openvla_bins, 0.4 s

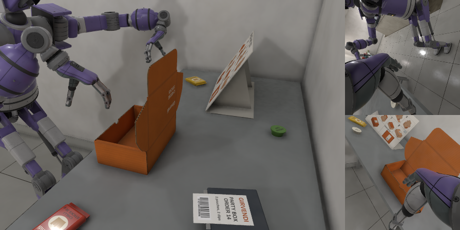R -262 -38 793, -3 88 47, 99 -3 11, 96, tips 15 -13 123, 21 105 124, 4 106 125, -13 107 122. L -84 -303 1365, 26 95 16, 78 -30 56, 96, tips 15 12 123, 21 -106 124, 4 -106 125, -12 -107 122. Base. Camera 1336, 0 -88 -47

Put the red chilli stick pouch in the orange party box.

128 128 128 128 128 128 255 128 128 128 128 128 128 128 128 128 128 128 128 128 128 128 128 128 128 255 128 128 128 128 128 128 128 128 128 128 128 128 184 170 114
